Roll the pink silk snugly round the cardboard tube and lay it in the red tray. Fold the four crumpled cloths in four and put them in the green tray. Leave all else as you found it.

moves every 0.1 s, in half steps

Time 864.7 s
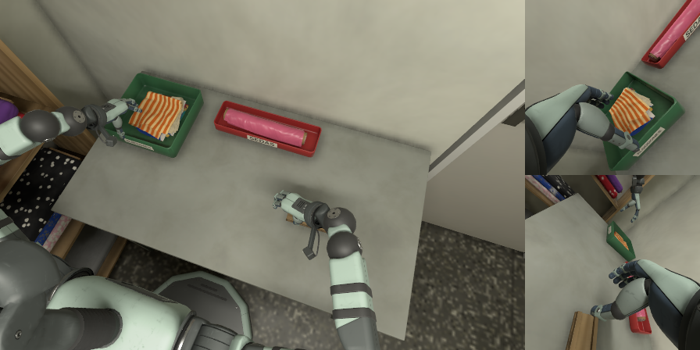C566 R515705314486598511427482566057t513505605i518574605m504574605r489574602e541651224 L402693379506599512460513409081t513508604i518414605m504414605r489413602e333644313

R504482478500512498500t500499500i499501500m500501500r500501500e519546476 L509490455502506499500t500501500m500499500
R496484483500514498500t500496500i499504500m500504500r500504500e507524481 L508492454502506499500
R493484486500514500500t500499500i500501500m500501500r500501500e504520485 L507492456502506499500t500501500i500498500m500499500r501499500
R495484488498512500500t500496500i500504500m500504500r500504500e507522489 L507492458502506499500
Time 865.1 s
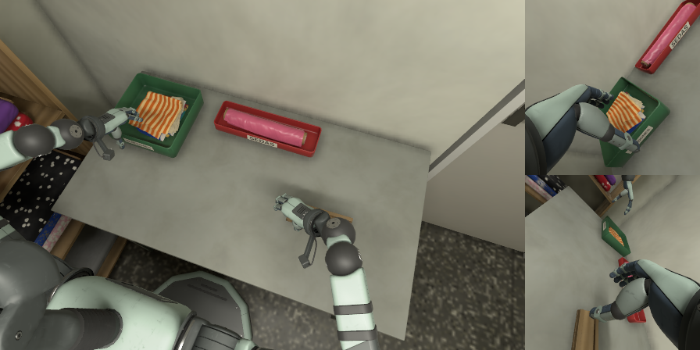C566 R516701311488598513434482573063t513502605i517577606m504577605r489577603e544659219 L404691369507599514456515411081t513509604i518414605m504413605r489412602e330644310

R497488489498510500500t500498500i500501500m500501500r500501500e508524494 L508492463502504499500r500499500
R496490491500508500500t500495500i500504500m500504500r500504500 L505494472502504499500
R496492493500506500500t500493500i500506500m500507500r500507500 L503494480
R497494495t500492499i500508499m500509500r500508500 L501496488
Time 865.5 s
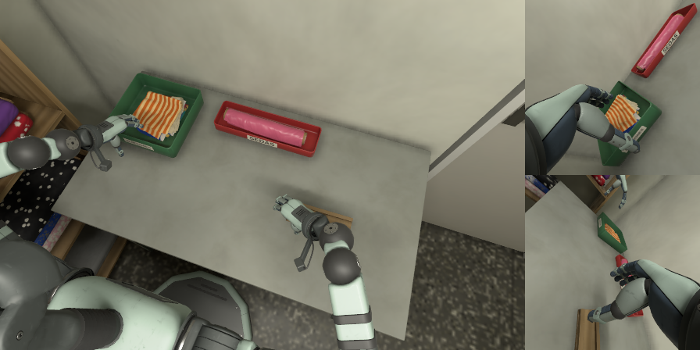C566 R515699309489598514439483577073t513496605i518582606m504582606r489582603e545663217 L406690363508598515454517413081t513509604i518412605m504413605r489412602e329644308

Rr500507499
Ri500503499
hold
hold
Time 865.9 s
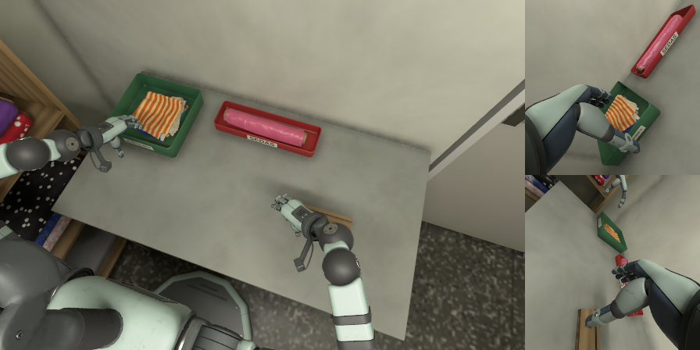C566 R515699309489598514439483577081t513491604i518588604m503588605r489589602e545663217 L406690363508599515454517413081t513509604i518412605m504413605r489412602e329644308

hold
hold
hold
hold
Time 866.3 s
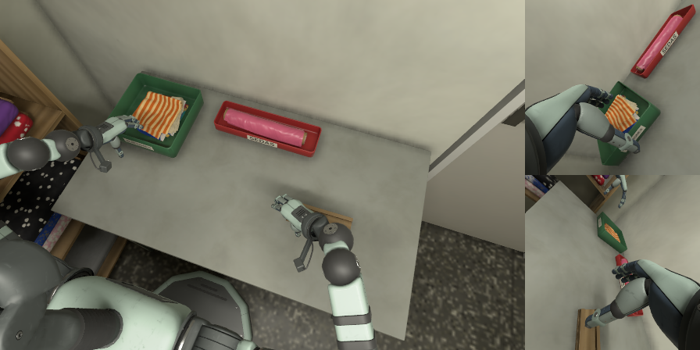C566 R515699309489598514439483577081t513491604i518588604m503588605r489589602e545663217 L406690363508599515454517413081t513509604i518412605m504413605r489412602e329644308

hold
hold
hold
hold
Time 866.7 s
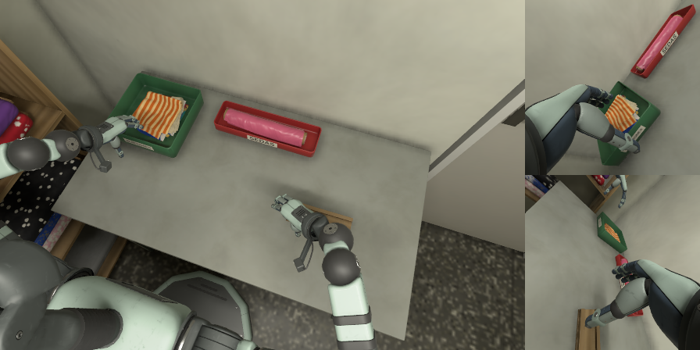C566 R515699309489598514439483577081t513491604i518588604m503588605r489589602e545663217 L406690363508599515454517413081t513509604i518412605m504413605r489412602e329644308

done
